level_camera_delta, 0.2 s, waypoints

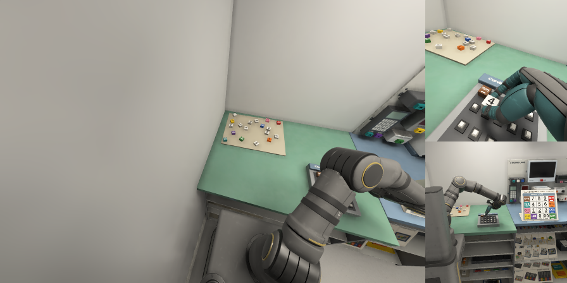R 511 570 260, -56 82 13, 22 0 98, 8, tips 14 24 104, 13 52 105, 6 38 52. Base. Camera 638, 0 77 64, 100 0 0

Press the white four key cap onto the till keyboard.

R501502500500500500492t504531486i506471484m500500501 B500500500
